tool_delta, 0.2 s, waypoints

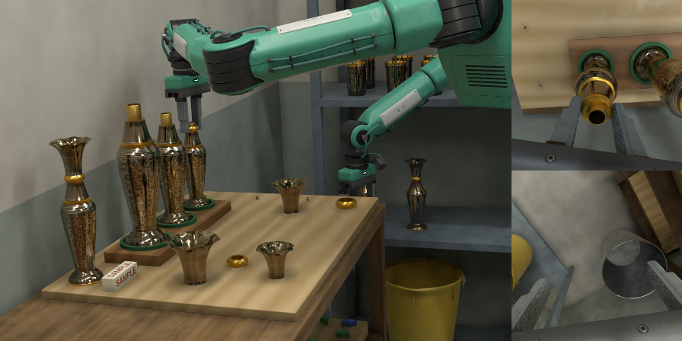R 240 648 2119, 0 100 0, -67 0 -74, 110. L -171 338 1844, -1 100 -1, -55 -1 -83, 35. Base. Camera 1394, -1 24 97, 100 6 0

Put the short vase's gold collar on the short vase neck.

R500500500 L500500500500500500527 B500500500
